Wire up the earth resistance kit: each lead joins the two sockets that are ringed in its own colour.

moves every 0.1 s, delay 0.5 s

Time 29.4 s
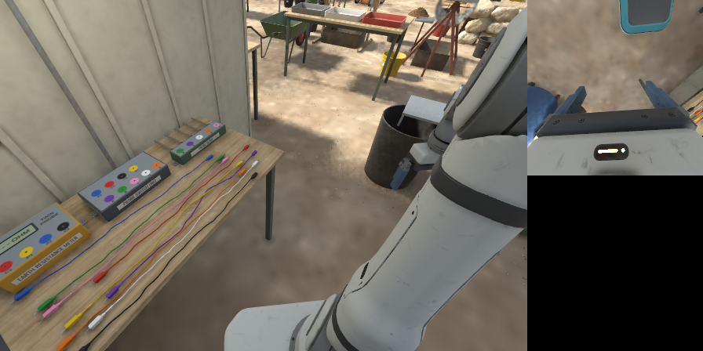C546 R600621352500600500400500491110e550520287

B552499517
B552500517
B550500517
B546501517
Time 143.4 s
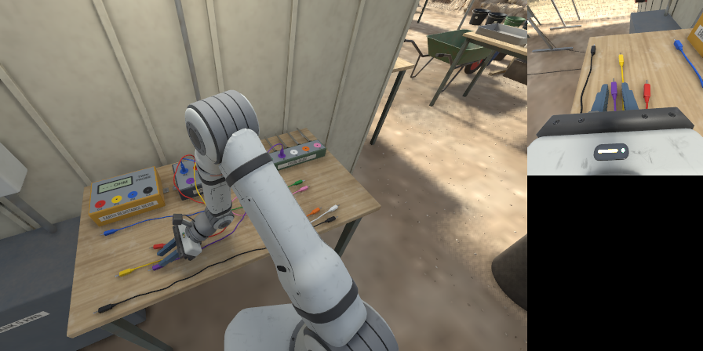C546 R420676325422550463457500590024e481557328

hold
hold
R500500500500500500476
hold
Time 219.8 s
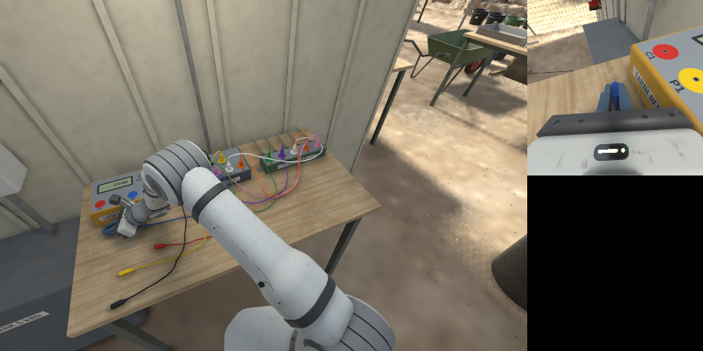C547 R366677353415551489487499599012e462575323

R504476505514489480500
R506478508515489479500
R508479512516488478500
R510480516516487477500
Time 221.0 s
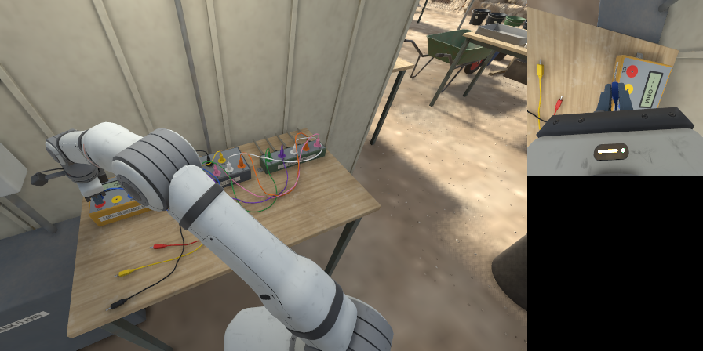C546 R374646364484598513432480571012e460564310

R511517520512490482500
R505527510508494489500
R502526503504497495500
R501517500
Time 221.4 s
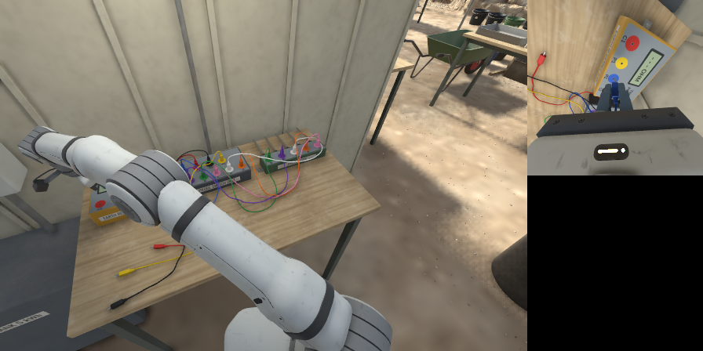C546 R380643375512593535416490554012e453575310

R501507499
hold
hold
R500500500
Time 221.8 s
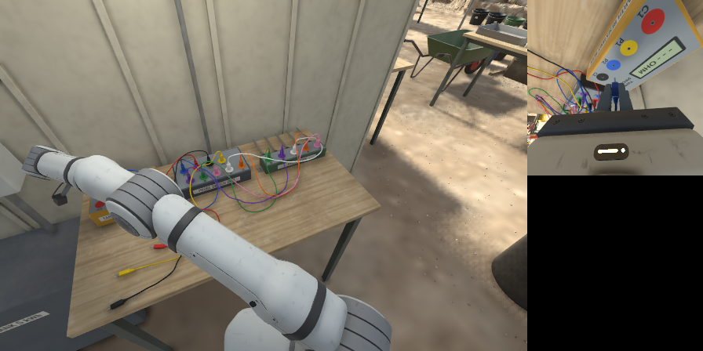C546 R383651381524584549410500544012e450584310

hold
R500506501
R501512502
R501513502500500499500
R501508501
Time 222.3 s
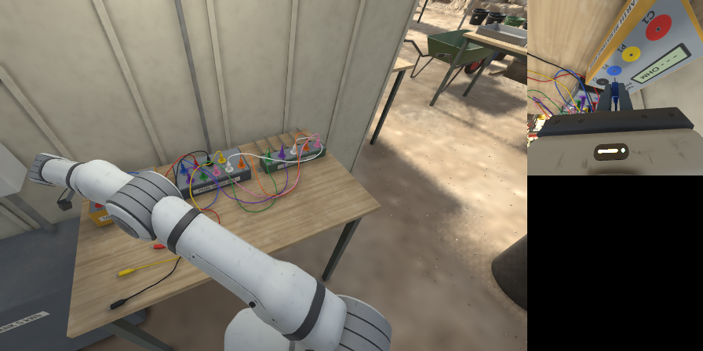C546 R383653381524584549410500544012e449584310

R501505501
R502504503
R502504503
R501504502
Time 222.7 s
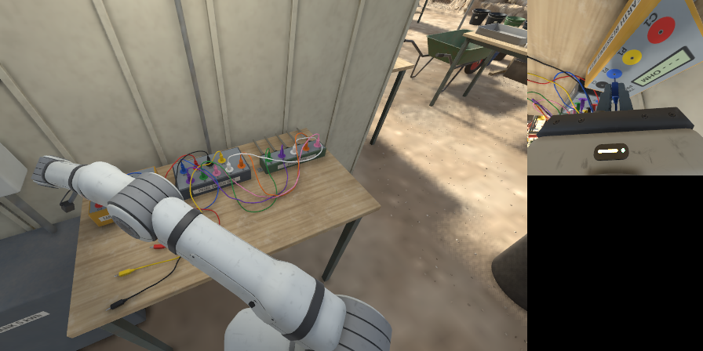C546 R383657381524584549410500544012e449586310

R501506501
R501508501
hold
R501508501
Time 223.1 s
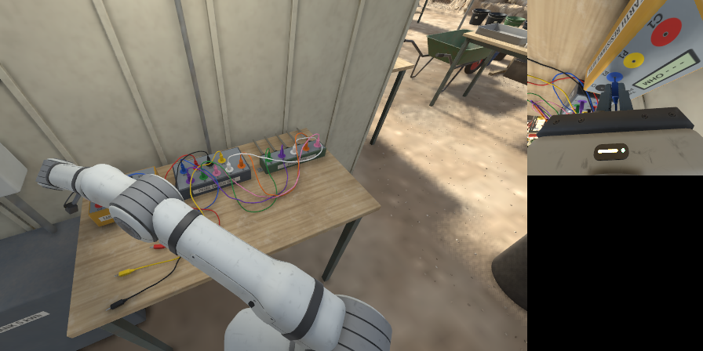C546 R384659382524584548410500544012e449587311

hold
hold
R501505501
R501508501
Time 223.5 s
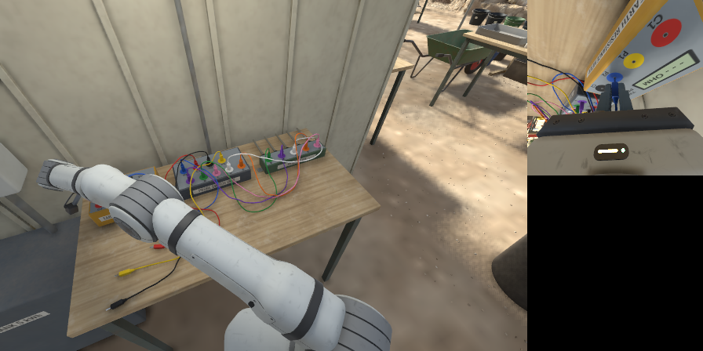C546 R383659382524584549410500544012e449587311

R500512501
R501515501
R501517501
R501519501
R500517500
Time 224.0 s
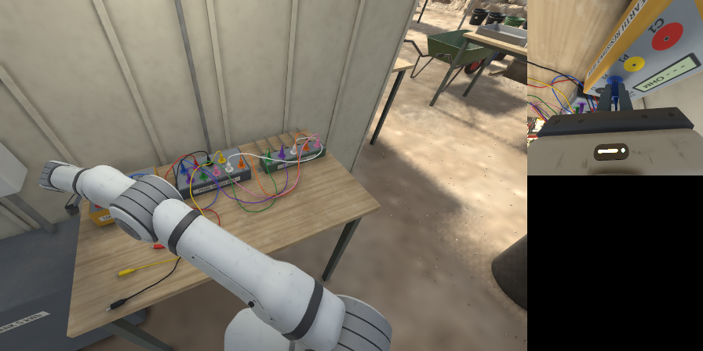C546 R383660382524584549410500544012e448588311

R500516500
R500512500
R501507500
R501503500
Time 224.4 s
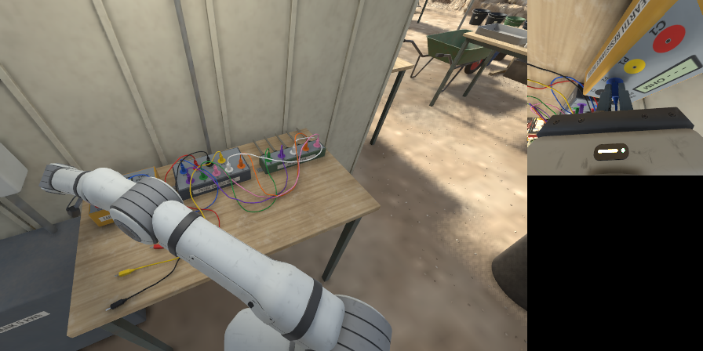C546 R383662382524583550410499544012e448589311

R500500500
R500499500
hold
hold
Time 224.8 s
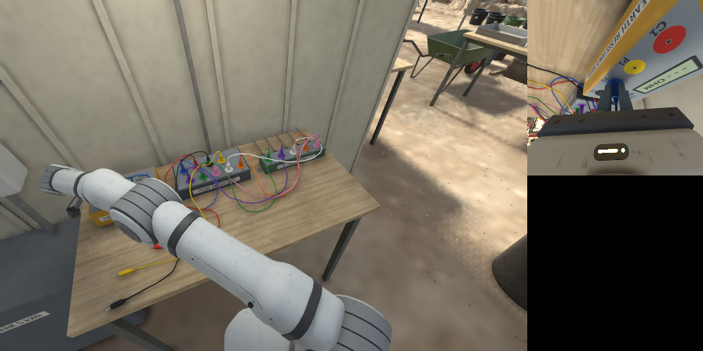C546 R383662382524583550410500544012e448589311

hold
hold
hold
R500498501
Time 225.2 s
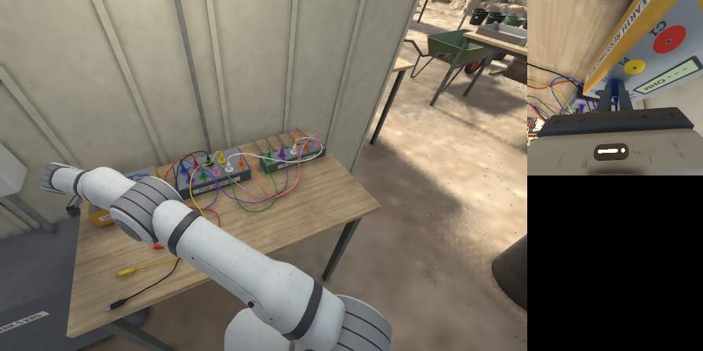C546 R383662382524584548410501544012e448588311

hold
hold
R501498500501500500512
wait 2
R500500500500500500500
R499500500
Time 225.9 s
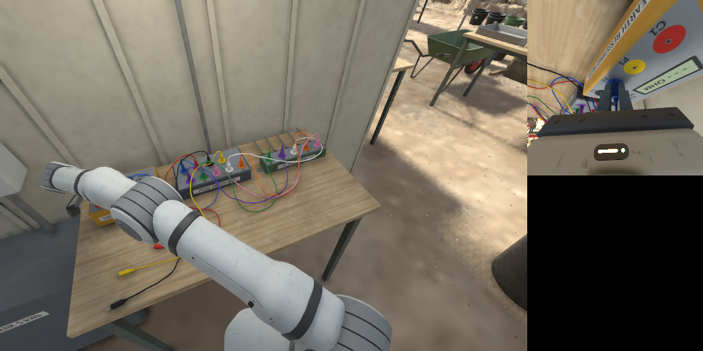C546 R383662382524584548410501544012e449589311

R499496498
R498490495
R498479486498501502500
R500471476496502504500
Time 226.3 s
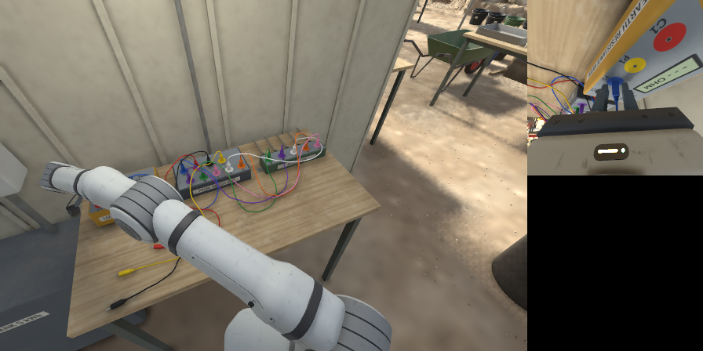C546 R384661382524584549410500544024e449588311

R507473464490504510500
R515483455483506516500
R522492453479508519500
R524496453477508520500
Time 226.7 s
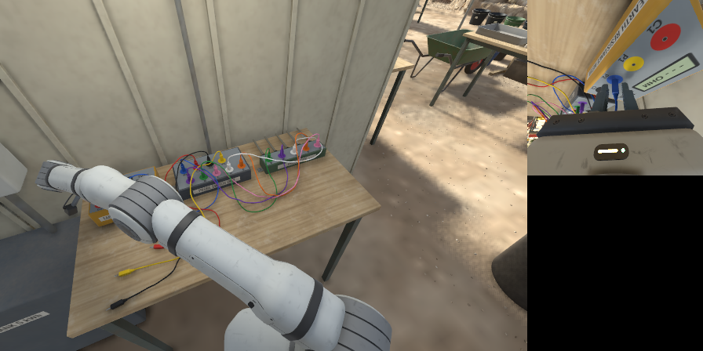C547 R383657379524585547411500545024e449585310

R524499453477508520500
R524499454477508521500
R524499454477508521500
R524500454477509520500
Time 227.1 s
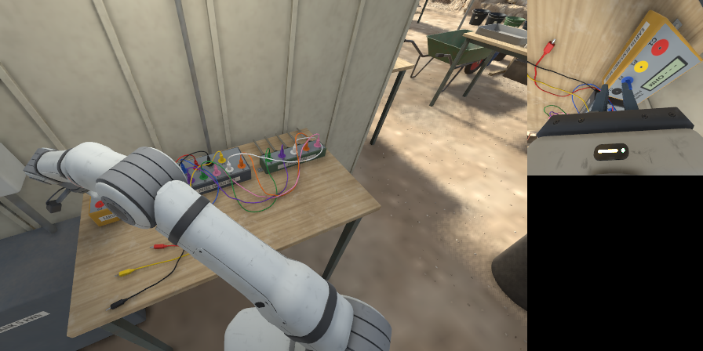C546 R388649362509596528415493552024e459561305

R525501454477509520500
R525502455477508520500
R525506456478508520500
R523513458478508520500
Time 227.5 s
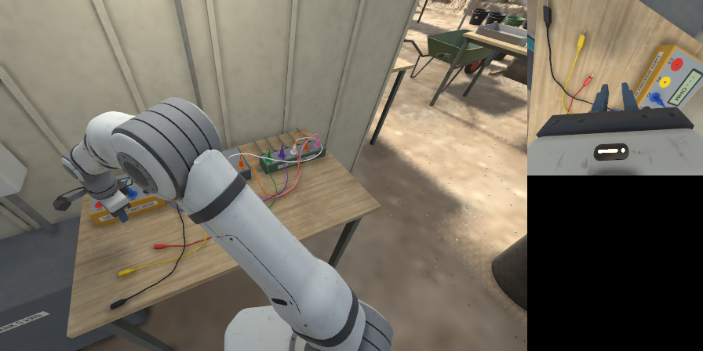C546 R398649343481598497424488564024e476543302

R517525465478508520500
R511535474478508520500
R503541487483507517500
R499540495488505512500
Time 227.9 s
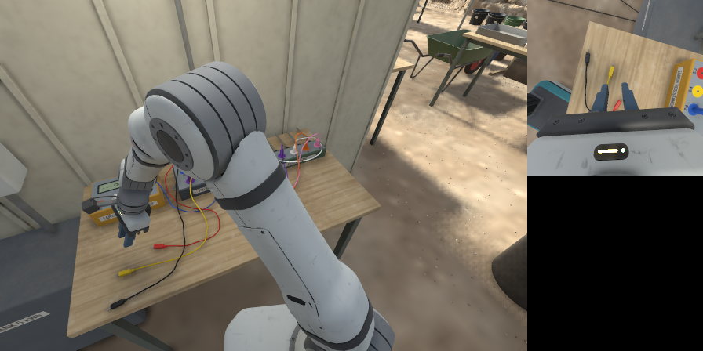C546 R408650323453584471436490576024e487535301

R497529498493502506500
R498518499
R500507500500500501500
hold
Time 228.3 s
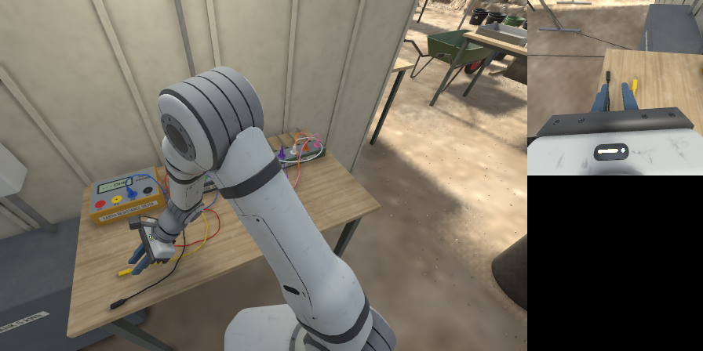C547 R413663312430557457447498585024e482544312

R500500500
hold
hold
hold
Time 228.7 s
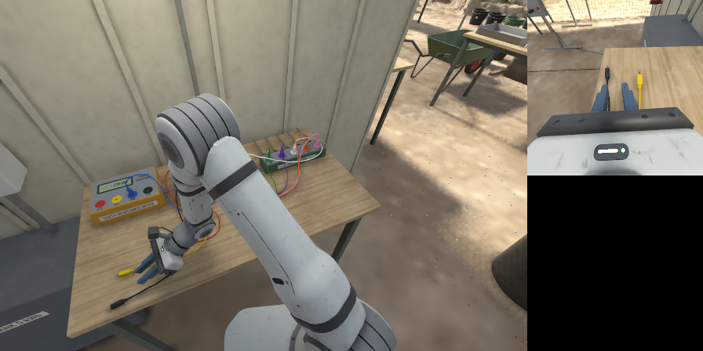C546 R412671312426550455449500586024e476553319

R494502494
R487504486
R479507477
R474509472
R474510473
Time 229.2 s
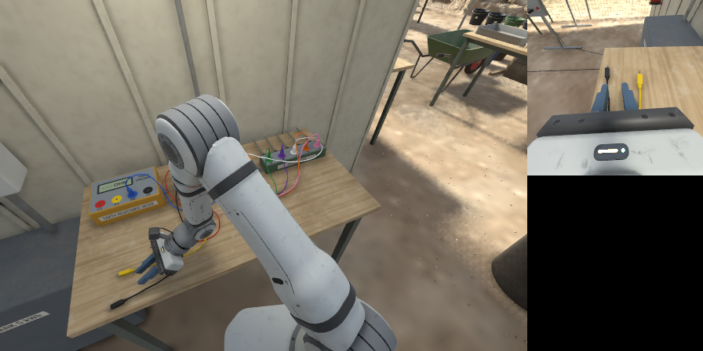C546 R412671312426550456449500586024e476554319

R479511478
R486513486
R492514493
R496512497
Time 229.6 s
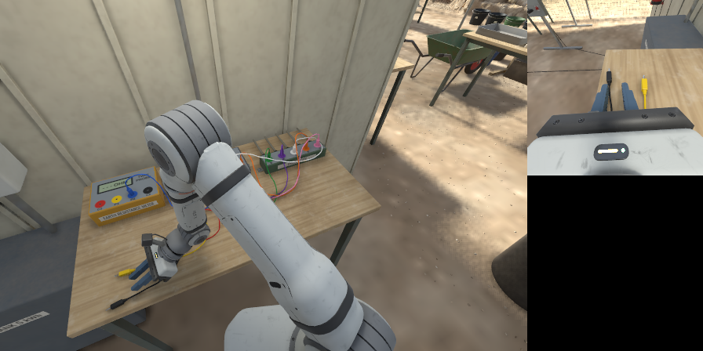C546 R406674305426550455449500586024e469556314

R498508499
R499504499
hold
hold
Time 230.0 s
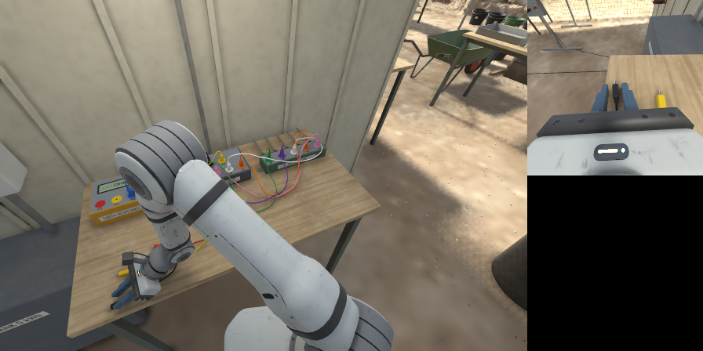C546 R398678297426550455449500586024e464559310

R499502500501500499476
hold
hold
hold
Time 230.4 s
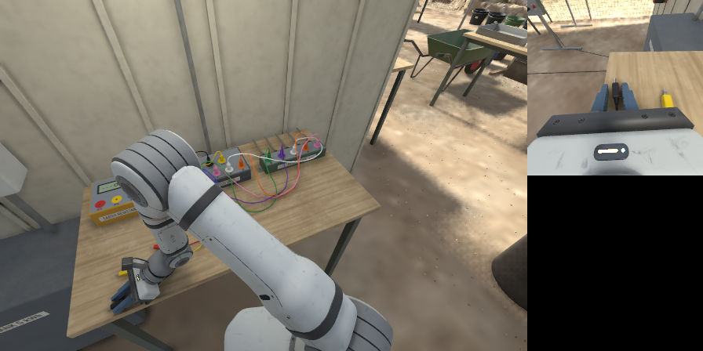C546 R397681296425550455449500586024e461563310

hold
hold
R499499501
R499494501
R499482500
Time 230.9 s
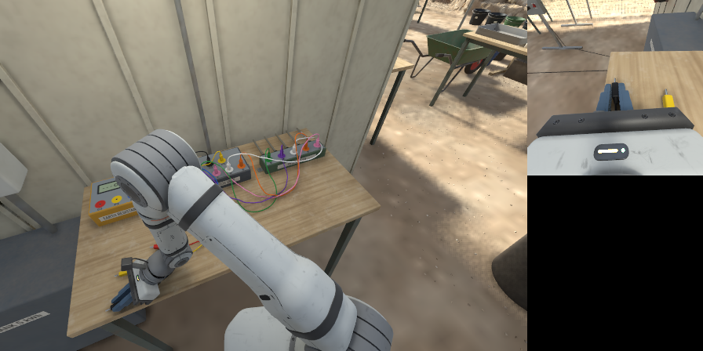C546 R397681296426550455448500586012e461562310

R500466499501499499500
R500455501505498496500
R499450503509496492500
R499450510512494488500
R499453522514494486500
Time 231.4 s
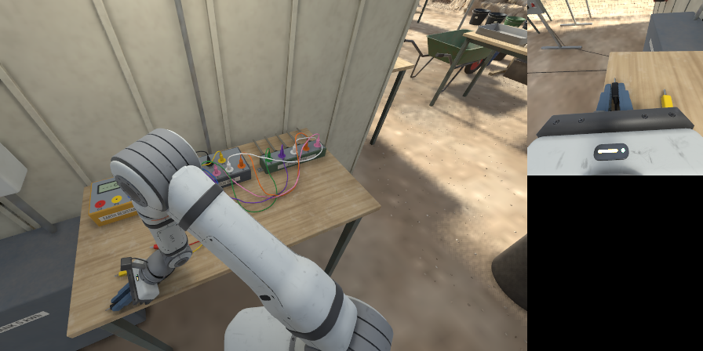C546 R397680296426551456449500586012e463559309

R498460536516494486500
R498469545516494486500
R498477551516494485500
R499482554516494485500
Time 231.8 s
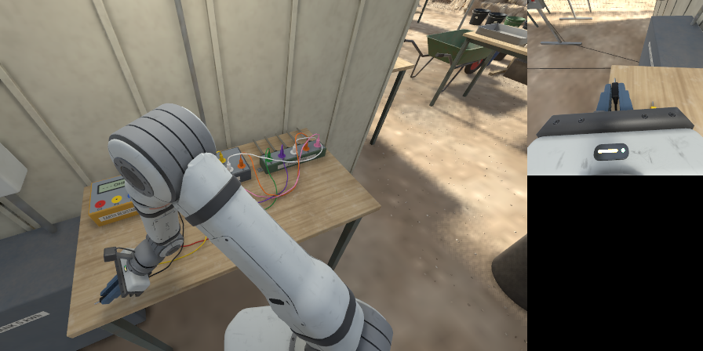C546 R397662297432560458445497584012e475542299

R499485556517494485500
R499486557517494484500
R499486557517494484500
R499486557517494484500
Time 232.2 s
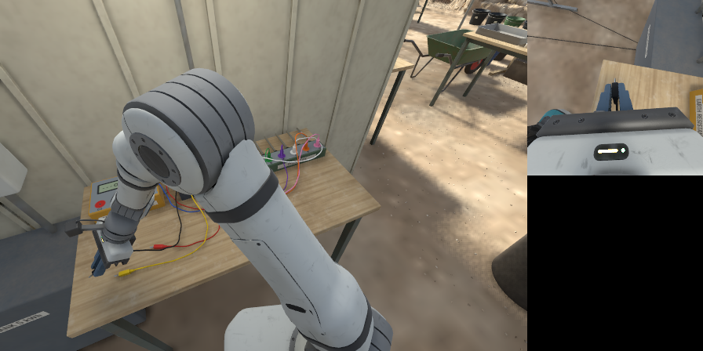C546 R396646312450580468437491577012e483535297

R500486557517494484500
R500486558517494484500
R500487558517493484500
R500487558517493484500
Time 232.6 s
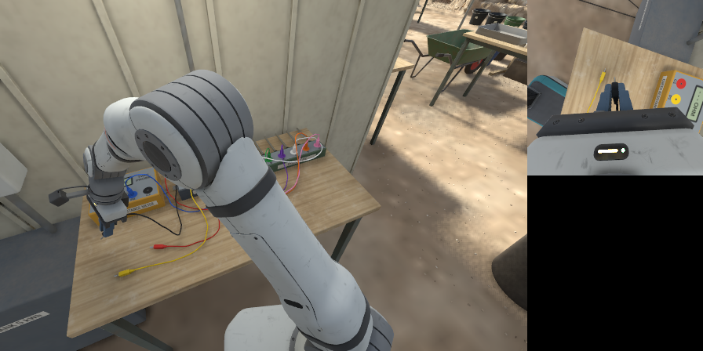C546 R396639336471595485428489568012e480539301

R500496555517493484500
R500511551517493485500
R500530539516493485500
R500545521515494486500
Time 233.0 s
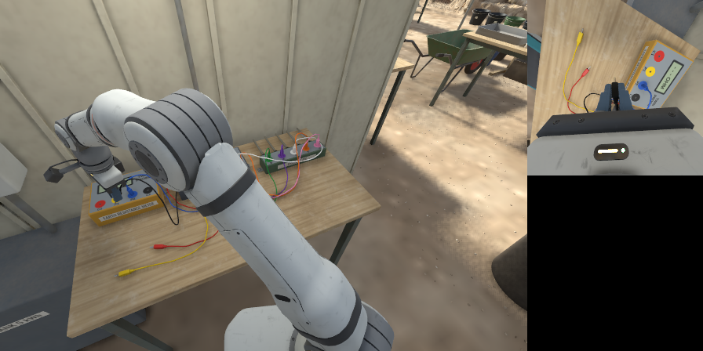C546 R395633360493599507420490559012e472549307

R500549506511495489500
R500544499506497494500
R501533499
R501521499501500499500
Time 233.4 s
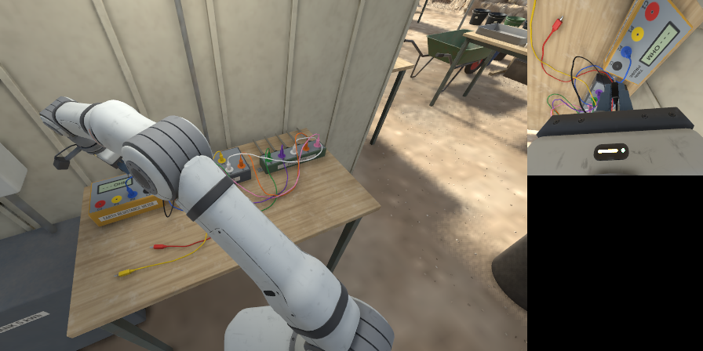C546 R395633383512594531413495550012e463564314

R500510499
R500504499
hold
hold
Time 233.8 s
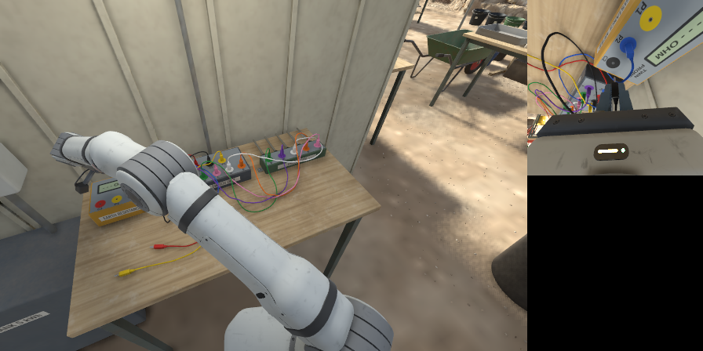C546 R395651386522587544411500545012e457572313

hold
hold
hold
R500501500
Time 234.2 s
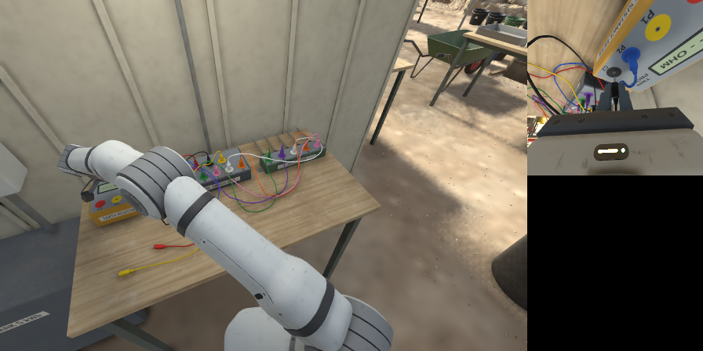C546 R395654386522586545411500545012e457573314

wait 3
R500506499
R500512499499500500500
R501512501
R502507503
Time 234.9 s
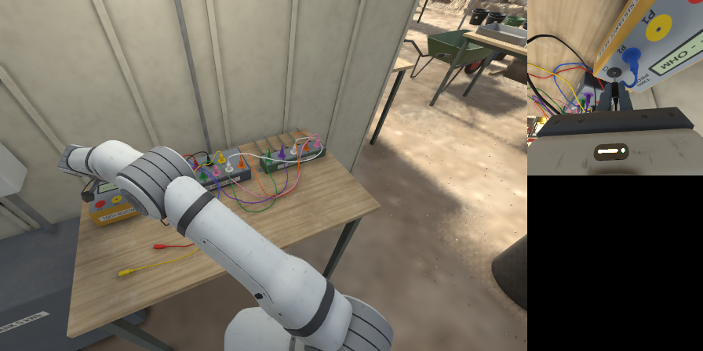C546 R395655386522587545411500545012e457573314

R502505502
R501504501
R501506500
R501508500
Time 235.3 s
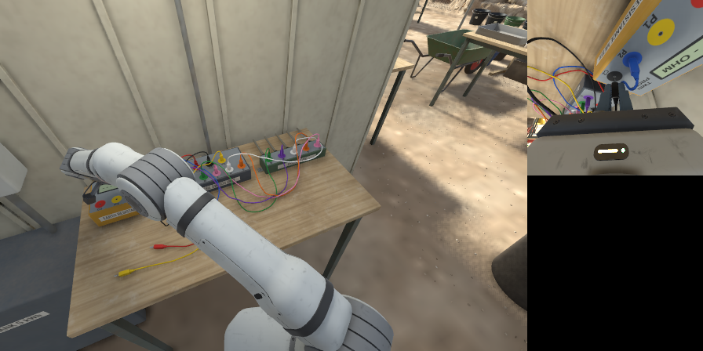C546 R395658386522587544411500545012e456575314

hold
hold
R500503500
R499499500
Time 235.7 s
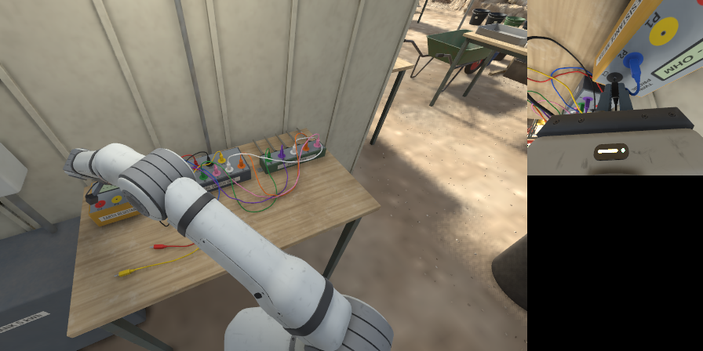C546 R395659387522587545411500545012e456575315

R498497499
R498496498
hold
R499500499
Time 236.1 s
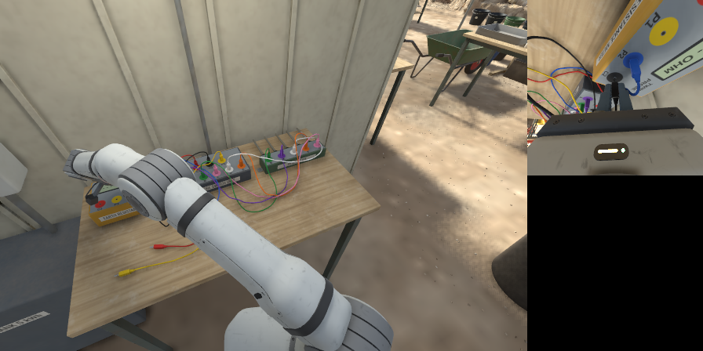C546 R395659387522587545411500545012e456575315

R500503501
R501504503
R502504503
R501504501
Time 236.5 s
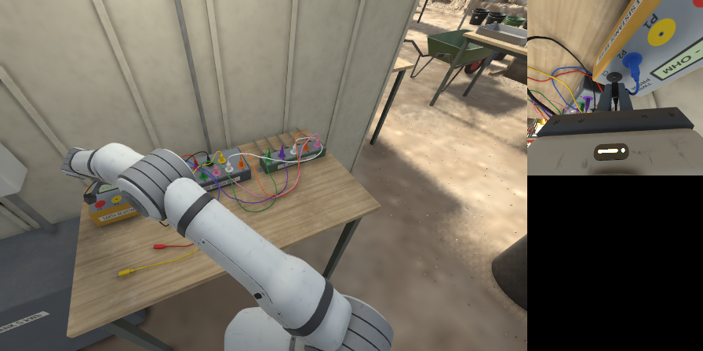C546 R395658386522587544411500545012e456575314

R501506500
R501508500
hold
hold
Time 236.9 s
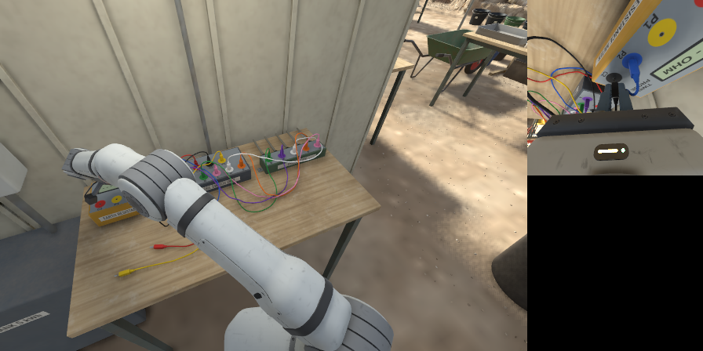C546 R395659387522587544411500545012e456576315

R502503499
R504499498
R503497497
R501496497
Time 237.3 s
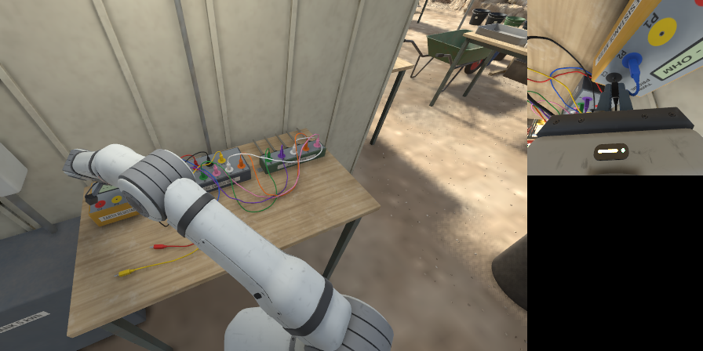C546 R395659387522587545411499545012e455576315

hold
R499500499
R501502501
R502504503
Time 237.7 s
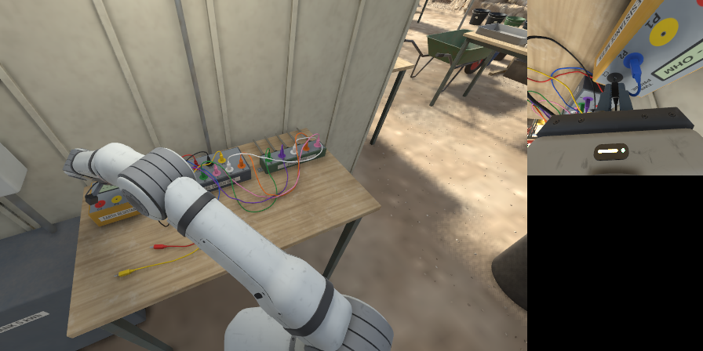C546 R396658386522587544411500545012e456574314

R502504503
R501504501
R500506500
R500508500
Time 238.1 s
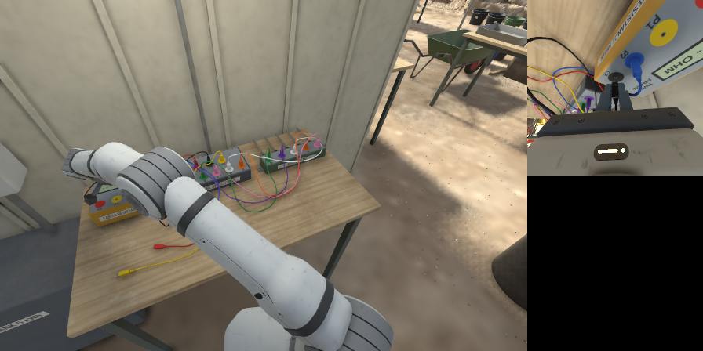C546 R396658386522587544411500545012e456574314

hold
hold
R499503499
R497499499
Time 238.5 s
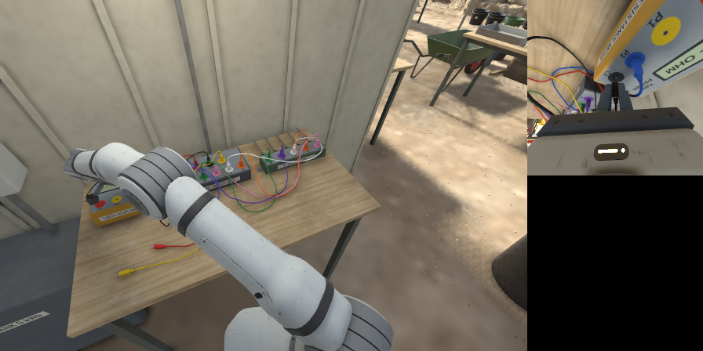C546 R396659387522587545411500545012e456574315

R496497497
R498496497
hold
R500501499
R500503501
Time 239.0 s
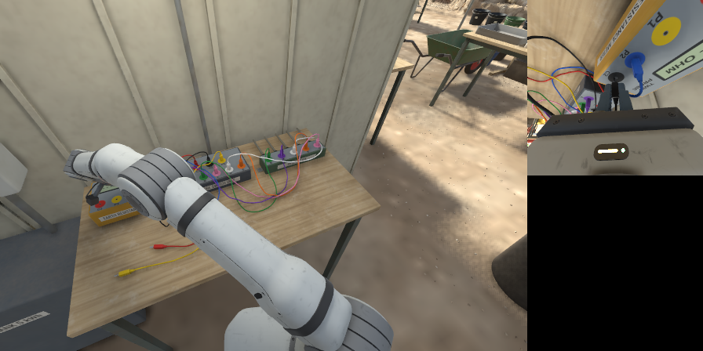C546 R396659386523587545411500545012e456575314

R501504503
R502504503
R501504501
R501506500
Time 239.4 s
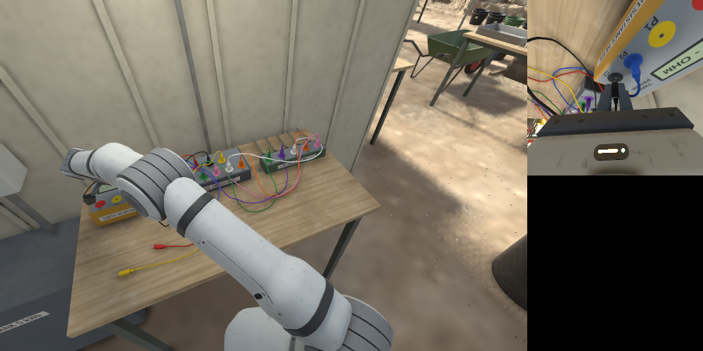C546 R395658386522587544411500545012e456574314

R501508500
hold
hold
R500503500500500499500
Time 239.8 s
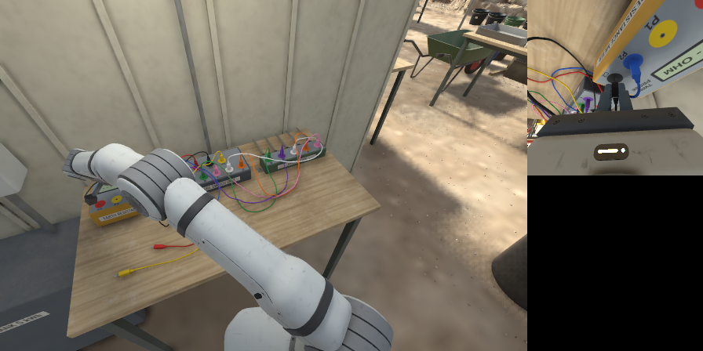C546 R395659386522587544411500545012e456575314

R500498499502500498500
R500496499504500498500
R500495500505500498500
R500498500504499498500
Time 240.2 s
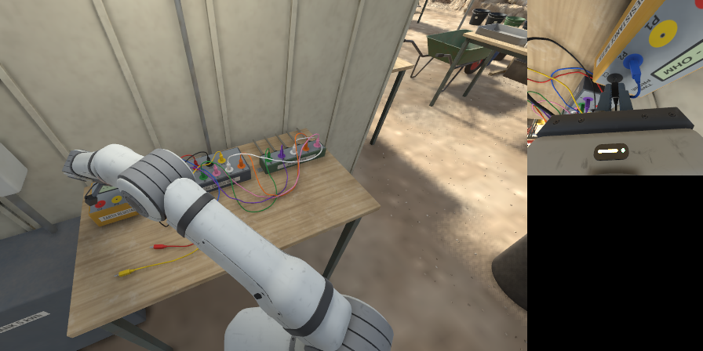C546 R395659386522587545411500545012e456575314

R500502500
R501503501
R502503503
R502504503
